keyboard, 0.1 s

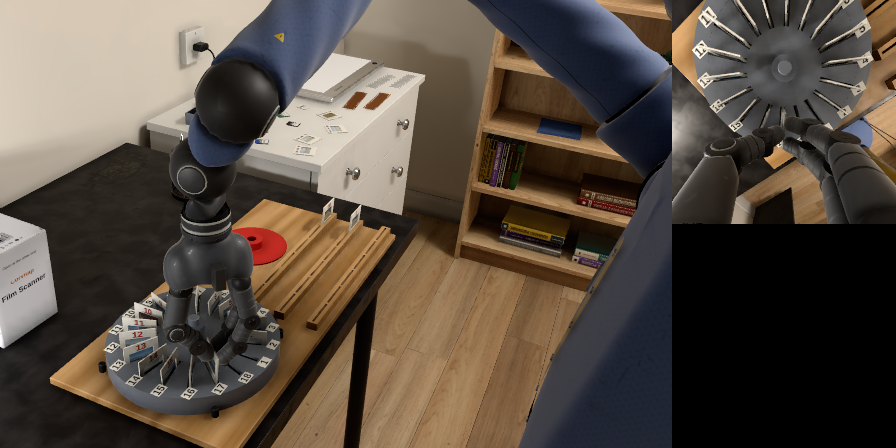R -122 612 721, 3 100 -1, 90 -2 44, 0, tips 0 -11 176, 15 9 178, -15 9 178. Camera 700, 3 50 87, 100 -7 0

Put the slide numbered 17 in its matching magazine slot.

> f2 i1
